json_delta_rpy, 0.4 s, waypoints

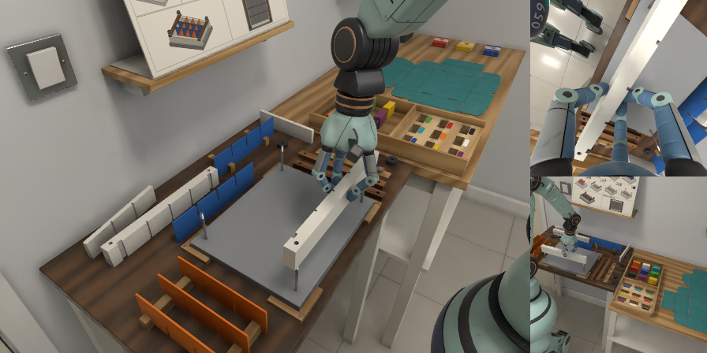R 300 -54 130, -2 15 -99, 100 -3 -3, 15, tips 0 -24 146, 7 9 141, -7 9 141. Base. Camera 115 436 554, 46 -65 -61, -82 -57 -2

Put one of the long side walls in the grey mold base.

{"arm": {"position": {"x": -1.3, "y": 0.0, "z": -7.9}, "rotation": {"roll": 2.3, "pitch": 0.9, "yaw": 1.6}, "grip": 0.01, "thumb": {"thumb_x": 0.0, "thumb_y": 14.9, "thumb_z": -6.4}, "index": {"index_x": -4.0, "index_y": -8.8, "index_z": -4.1}, "middle": {"middle_x": 4.0, "middle_y": -8.8, "middle_z": -4.0}}, "base": {"forward": 0.1, "left": 0.0, "turn_left": 0.0}}
